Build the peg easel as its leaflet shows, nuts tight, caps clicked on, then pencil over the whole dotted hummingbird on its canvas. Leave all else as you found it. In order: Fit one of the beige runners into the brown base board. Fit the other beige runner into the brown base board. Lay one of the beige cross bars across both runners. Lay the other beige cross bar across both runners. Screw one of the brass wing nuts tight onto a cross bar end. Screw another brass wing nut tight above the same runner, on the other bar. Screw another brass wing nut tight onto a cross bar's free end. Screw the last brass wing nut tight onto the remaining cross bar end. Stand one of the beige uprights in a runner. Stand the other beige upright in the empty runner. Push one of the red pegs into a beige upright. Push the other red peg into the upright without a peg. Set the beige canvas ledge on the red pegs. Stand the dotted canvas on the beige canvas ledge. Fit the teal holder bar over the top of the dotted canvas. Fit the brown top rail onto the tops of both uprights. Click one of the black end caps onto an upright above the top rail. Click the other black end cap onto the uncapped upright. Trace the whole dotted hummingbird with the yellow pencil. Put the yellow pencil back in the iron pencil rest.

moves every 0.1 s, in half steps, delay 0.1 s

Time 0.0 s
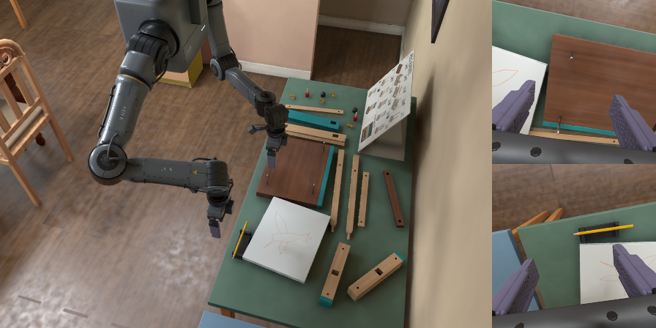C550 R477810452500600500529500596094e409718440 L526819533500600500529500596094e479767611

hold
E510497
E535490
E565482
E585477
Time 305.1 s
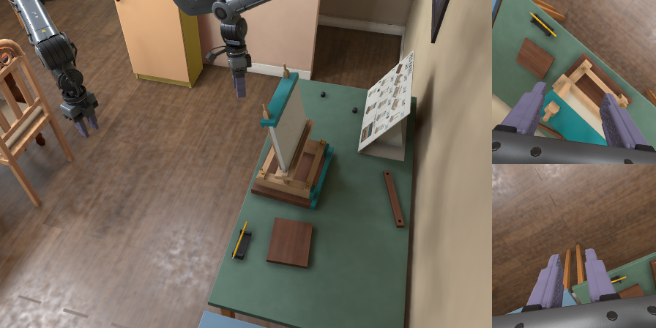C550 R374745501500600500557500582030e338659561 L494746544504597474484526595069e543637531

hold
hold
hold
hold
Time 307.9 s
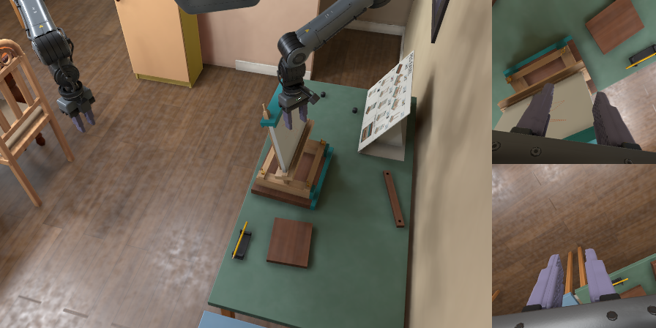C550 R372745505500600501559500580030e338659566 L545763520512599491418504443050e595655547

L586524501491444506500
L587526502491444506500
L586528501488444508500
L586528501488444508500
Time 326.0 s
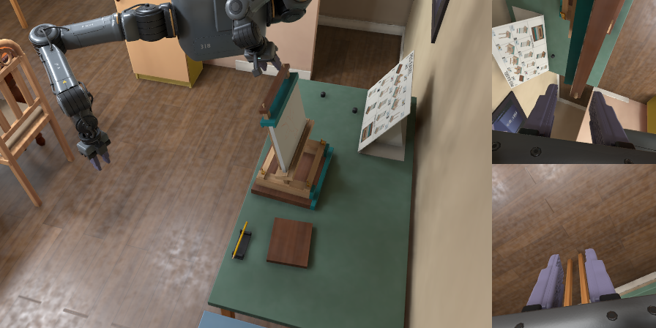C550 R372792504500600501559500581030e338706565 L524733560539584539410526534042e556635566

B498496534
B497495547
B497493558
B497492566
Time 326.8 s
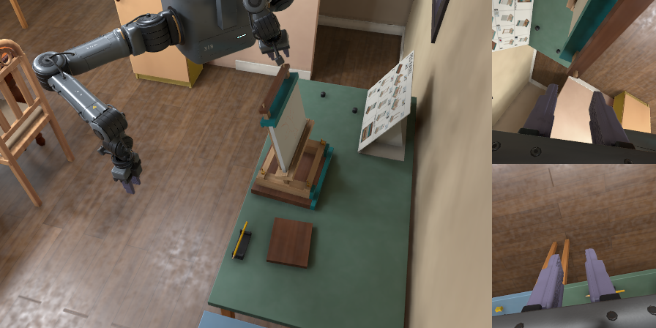C550 R407792476500600501529499596030e353706526 L532733579524584549404526503042e560635593

B497494561
B497494551
B498495539
B499497526
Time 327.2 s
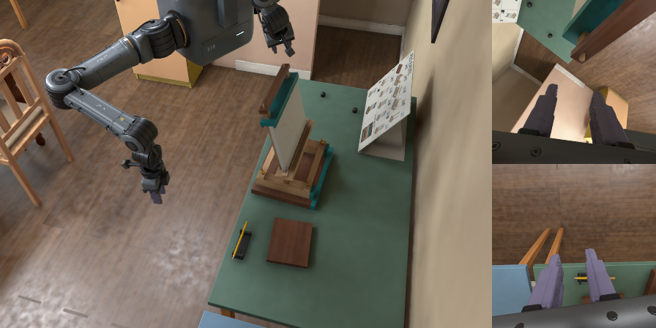C550 R428792467500600501512499599030e368706504 L533733589515584553405526486042e559635609

B499499512
B499500508
B498499516
B497498531
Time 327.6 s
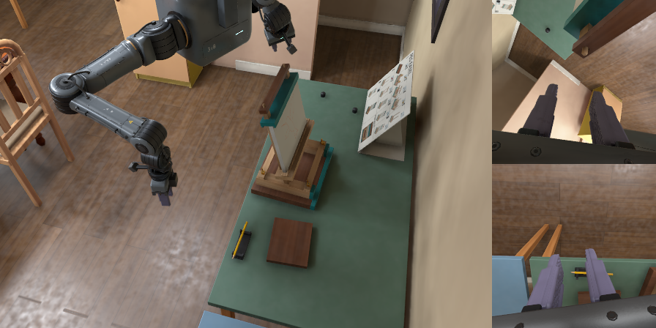C550 R434792465500600501508500600030e373706499 L533733592513584553405526481042e558635614

B496497545
B494496556
B493495565
B493495570
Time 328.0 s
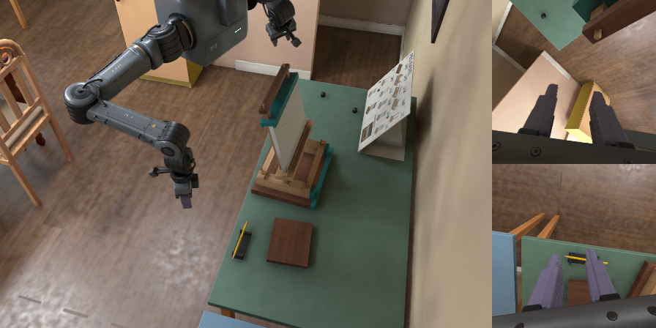C550 R453792462500600500493500600030e385706488 L533733602505584555409526468042e555635626

B493495572
B493495571
B493495568
B493496561
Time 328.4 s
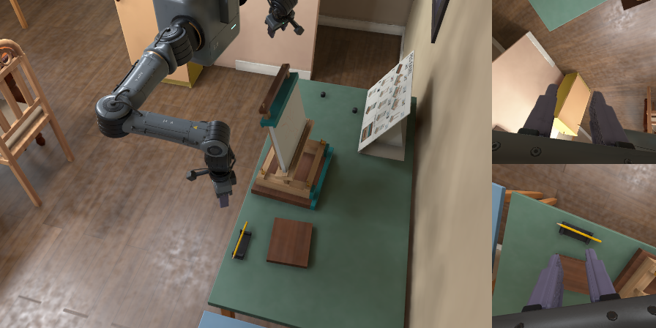C550 R482792463499600500471499596030e410706473 L529733617493584554418526449042e546635645

B494496551
B496497539
B498498526
B499499512
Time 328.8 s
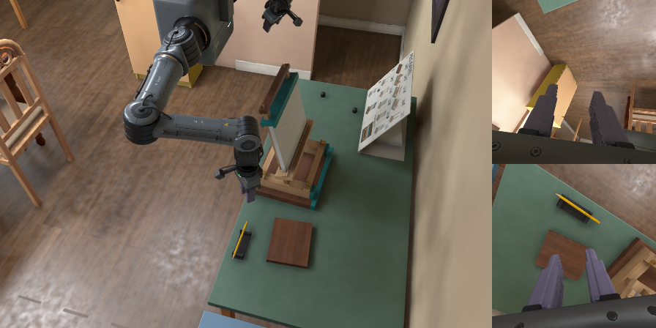C550 R501792467499600500458500591030e430706466 L525733626485584553427526437042e536635657

hold
hold
hold
hold
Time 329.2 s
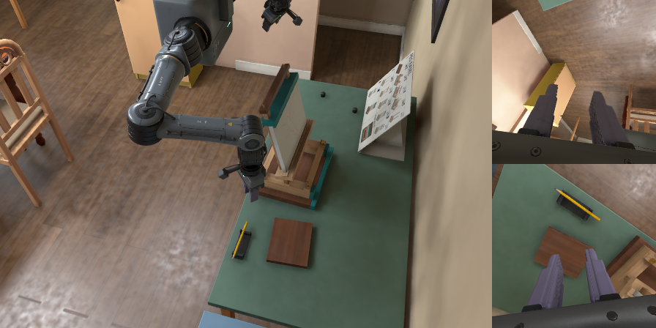C550 R502792467499600500457500590030e432706465 L525733627484584552427526437042e535635658

hold
E496500
E479500
E450500
E417500
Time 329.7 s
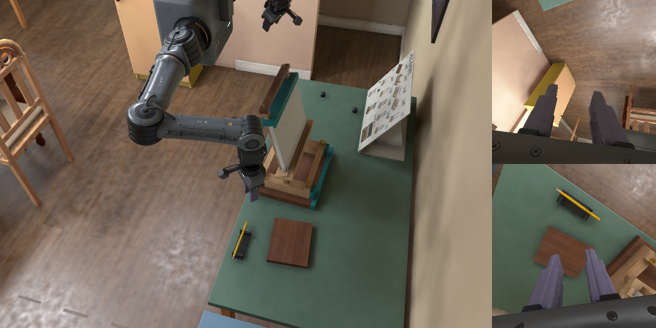C550 R502792467500600500457500590030e432706466 L525733627484584552427526437042e535635658

E387500
E365500
E352500
E349500
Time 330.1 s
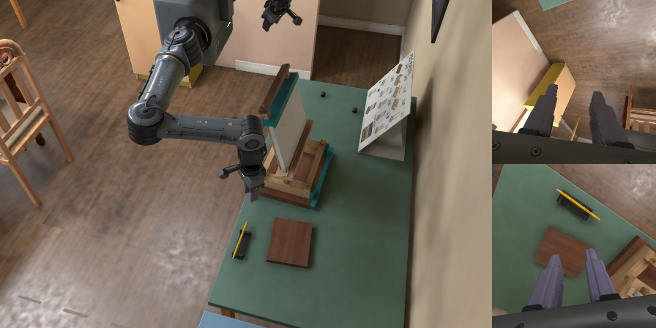C550 R502792467500600500457500590030e432706466 L525733627484584552427526437042e535635658

E358500
E377500
E405500
E439500
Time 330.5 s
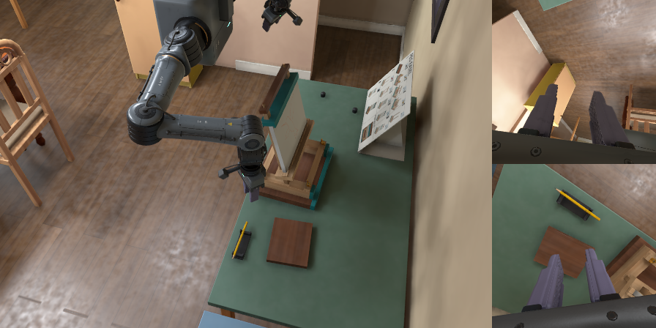C550 R502792467500600500457500590030e432706466 L525733627484584552427526437042e535635658

hold
hold
hold
hold
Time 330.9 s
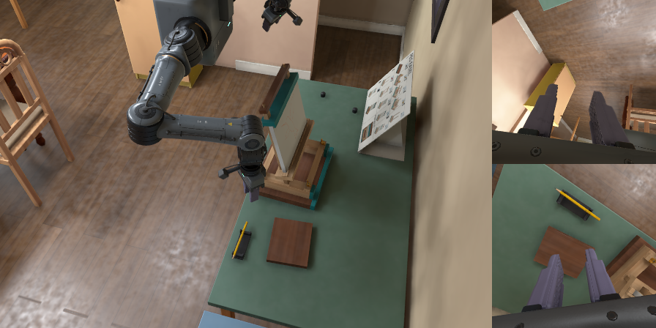C550 R502792467500600500457500590030e432706466 L525733627484584552427526437042e535635658

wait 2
L508524502495486491500
L518552508490470482500
L529568520486458478500
L541572532485452476500
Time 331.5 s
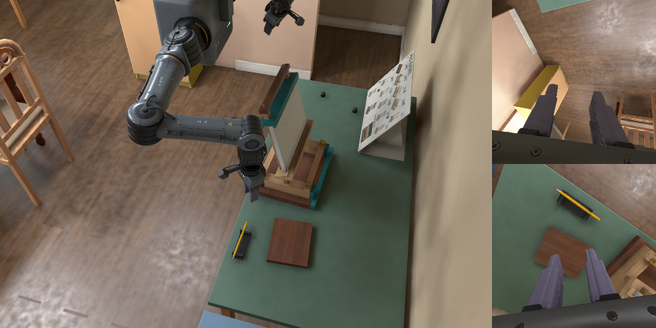C550 R502792467500600500457500590030e432706466 L527738628484586548436528428042e540638662

L552576540485448476500e542548582
L558574543484448479506e533548585
L563572548484450484500e525552591
L564570550485452485500e521560596
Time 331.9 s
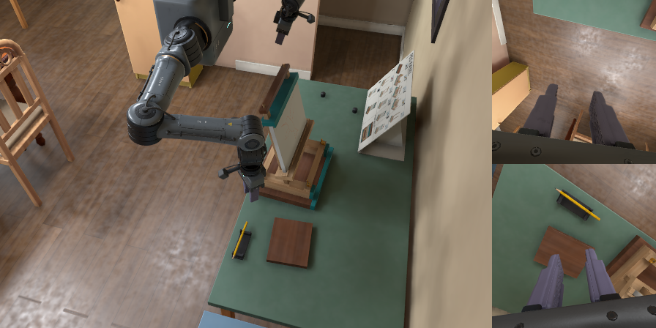C550 R502792467500600500457500590030e432706466 L537755636484594531473526407042e550649679

L565568551486454487500e519580601
L567568552487456489500e509582600
L567568552488456491500e498586597
L566566550487458493500e489590593
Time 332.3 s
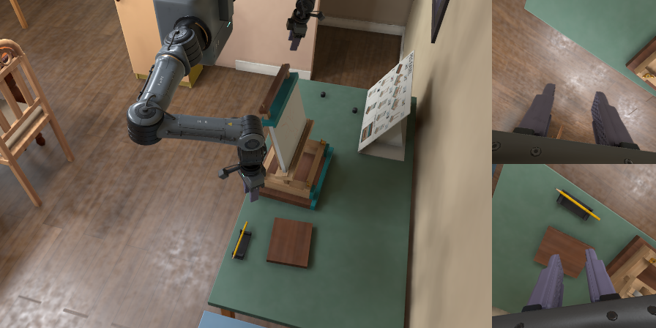C550 R502792467500600500457500590030e432706466 L551770647484598515510517402048e554665701

L565568551487458493500e481592586
L565570551488458495500e476586573
L564572550487458498500e471580564
L565572549488460500500e473578551
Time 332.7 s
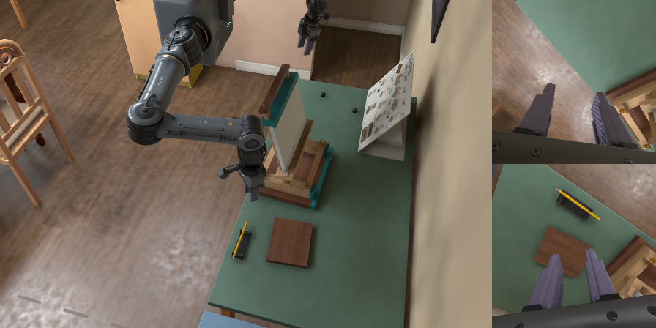C550 R502792467500600500457500590030e432706466 L565786658485599501542507410048e550685719

L563574548488460500500e475574539
L559578545487458501500e479558525
L555582543488460502500
L554584541487460505500
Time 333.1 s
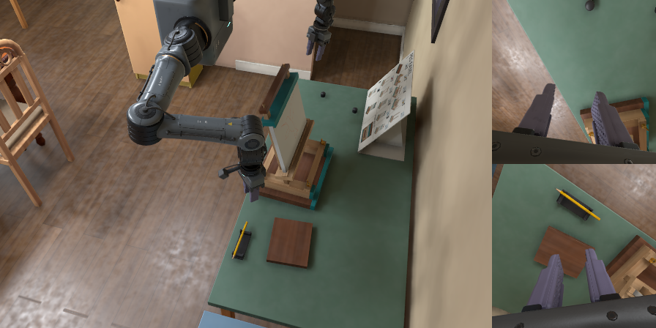C550 R502792467500600500457500590030e432706466 L578802669486598487568500427048e545700728

L551586536487460505500
L547588531488462507500
L542592527486464508500
L539596525488466507500
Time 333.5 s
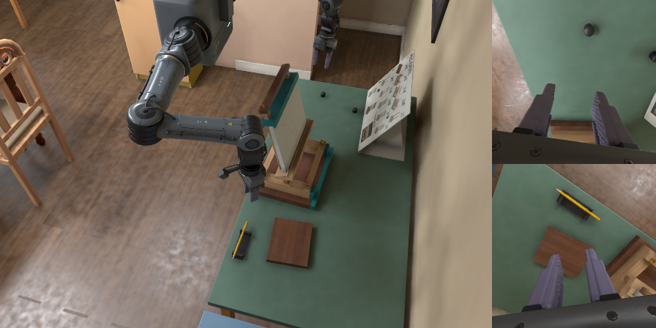C550 R502792467500600500457500590030e432706466 L589822678487596474587499451048e547709726

L532600521491474505500
L527598515493482504500
L518582508
L512562505
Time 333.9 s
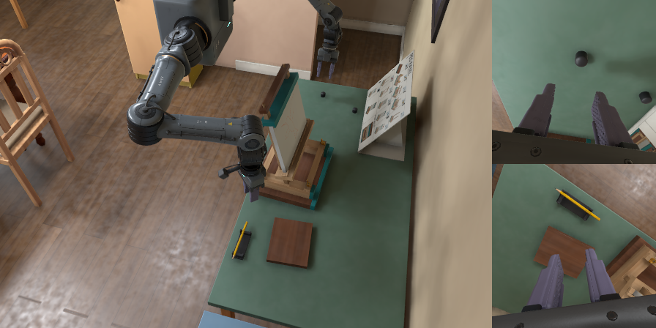C550 R502792467500600500457500590030e432706465 L596843683488593465595501470048e551723718

L507534501499500498500
hold
hold
hold
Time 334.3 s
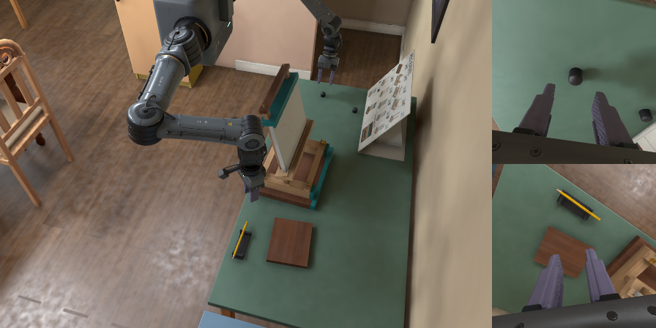C550 R502792467500600500457500590030e432706465 L598852684489593464596500471048e553730713

hold
hold
L502500499
L502498499
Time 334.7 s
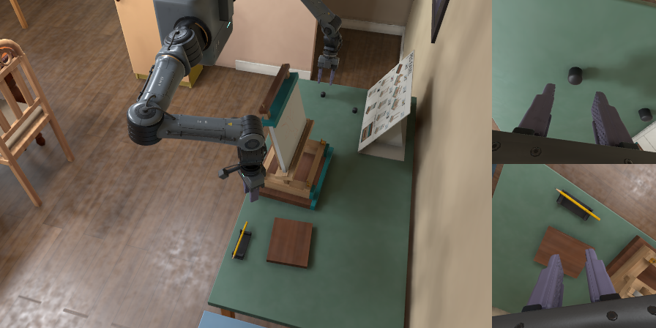C550 R502792467500600500457500590030e432706466 L598852684489593464596500471048e553730713

hold
hold
hold
L500510496
L498522492
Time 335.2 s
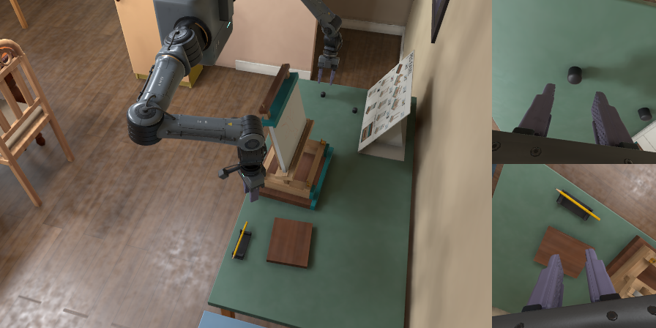C550 R502792467500600500457500590030e432706466 L598852684489593464596500471048e553730713

L494538485
L494550481
L494552481
L494542485
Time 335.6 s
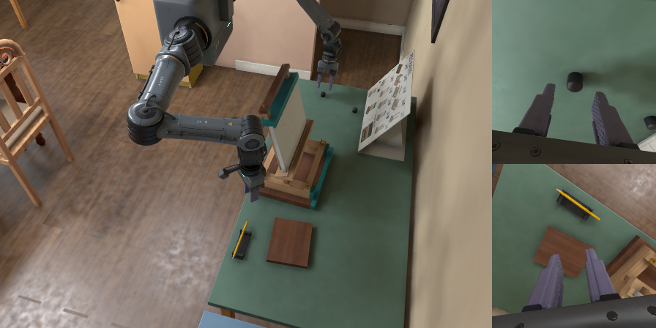C550 R502792467500600500457500590030e432706466 L597859681489593464596500471048e553736708

L497528490
L500516496
L501506497
L500502500
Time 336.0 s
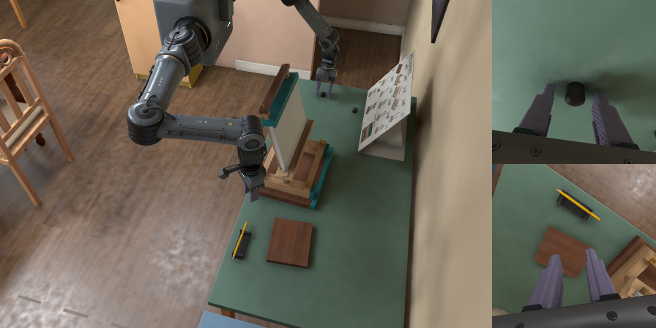C550 R502792467500600500457500590030e432706465 L596866678489593464596500471048e553741703

L498500501500500500460
L500500500500500500460
L500500500500500500460
L500500500
